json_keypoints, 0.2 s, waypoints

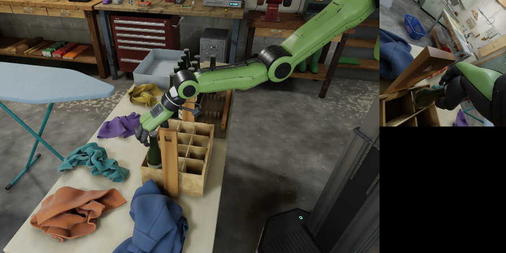R 726 -219 214, 5 -24 -97, 98 20 0, 35, tips 15 22 124, 24 72 126, 6 72 125, -11 41 59. Base. Camera 815 434 773, -25 -75 -61, -95 31 1
{"arm": {"points": [720.2, -190.3, 330.0, 699.3, -224.4, 213.6, 753.1, -213.2, 213.6], "thumb": [14.9, 21.7, 124.3], "index": [24.1, 71.8, 125.6], "middle": [6.5, 71.6, 125.3], "ring": [-10.7, 41.3, 58.9]}, "base": [0.0, 0.0, 0.000]}

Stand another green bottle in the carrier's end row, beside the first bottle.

{"arm": {"points": [720.4, -189.2, 328.9, 698.3, -224.2, 212.7, 754.3, -212.9, 212.7], "thumb": [14.9, 21.5, 124.3], "index": [24.0, 72.4, 125.6], "middle": [6.4, 72.7, 125.3], "ring": [-9.7, 40.3, 64.9]}}
